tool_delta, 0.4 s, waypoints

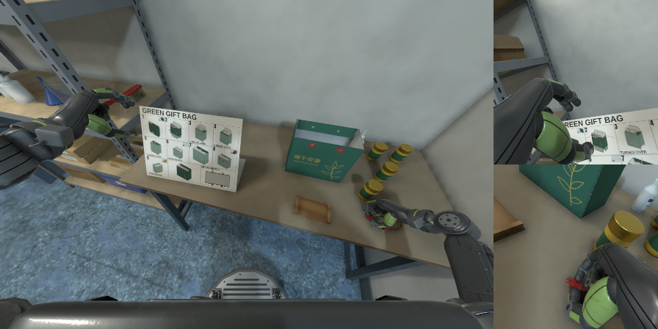R 464 616 249, -31 95 -4, -10 1 100, 2, tips 18 34 106, 19 57 107, 6 44 71, -10 40 63, -21 39 57. L -293 238 351, 33 70 64, 17 62 -77, 58, tips 15 -10 124, 24 -83 126, 6 -83 125, -10 -41 66, -22 -39 59. Base. Head 0 50. Camera 1392, 0 77 64, 100 0 0

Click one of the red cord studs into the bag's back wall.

R500500500500500500499t500502499i501495498m500500496r500500496l500501497 L500500500500500500500t500500501i500501499m500501500r500500499l500500500 E500500
